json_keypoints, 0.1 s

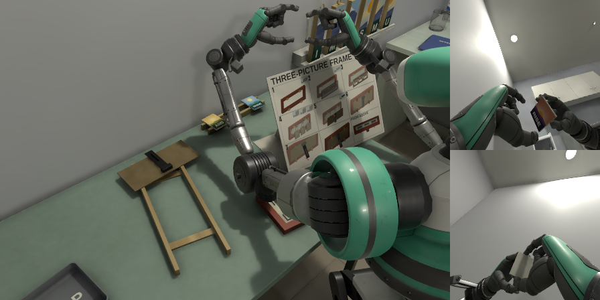R 591 109 356, 23 97 -8, 19 4 98, 32, tips 15 14 124, 15 78 125, 6 45 62, -10 43 56, -22 41 51. L 625 150 354, 5 -100 -8, -14 7 -99, 43, tips 15 -7 125, 15 -86 126, 7 -44 74, -10 -39 64, -21 -39 58. Base. Camera -318 491 743, 75 -13 -64, -17 -99 0
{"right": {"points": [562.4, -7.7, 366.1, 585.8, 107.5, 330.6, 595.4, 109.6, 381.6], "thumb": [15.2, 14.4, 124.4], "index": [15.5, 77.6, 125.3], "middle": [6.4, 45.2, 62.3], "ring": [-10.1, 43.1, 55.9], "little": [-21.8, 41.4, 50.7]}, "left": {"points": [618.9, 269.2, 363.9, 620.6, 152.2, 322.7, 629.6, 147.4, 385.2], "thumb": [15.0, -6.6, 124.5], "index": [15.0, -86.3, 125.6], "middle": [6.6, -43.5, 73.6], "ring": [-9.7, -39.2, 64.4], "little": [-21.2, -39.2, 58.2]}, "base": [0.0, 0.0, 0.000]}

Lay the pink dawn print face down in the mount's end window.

{"right": {"points": [535.2, 0.0, 352.8, 550.2, 112.1, 308.6, 556.5, 119.2, 344.1], "thumb": [16.1, 26.2, 123.2], "index": [16.2, 66.1, 124.4], "middle": [6.4, 44.3, 62.8], "ring": [-10.2, 43.3, 55.7], "little": [-21.4, 41.4, 50.7]}, "left": {"points": [615.7, 294.9, 359.6, 624.1, 188.6, 296.2, 635.1, 172.4, 356.2], "thumb": [14.9, -7.4, 124.5], "index": [15.0, -85.7, 125.6], "middle": [6.6, -43.5, 73.7], "ring": [-9.7, -40.1, 65.2], "little": [-20.8, -39.3, 58.4]}, "base": [0.0, -0.1, 0.000]}
